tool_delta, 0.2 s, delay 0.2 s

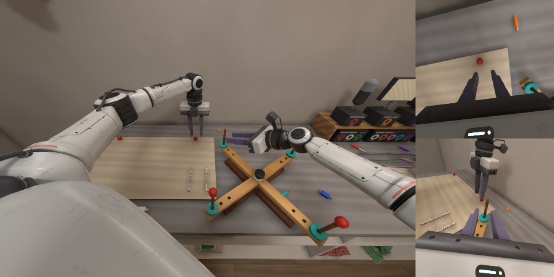R 104 382 459, -64 47 61, 69 1 72, 35. L -58 443 565, 0 100 -3, 100 0 -6, 38. Base. Head 36 40. Camera 528, 0 64 76, 100 0 0

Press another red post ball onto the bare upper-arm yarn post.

R500500503500500500500 L534486514500503500500 B500500500
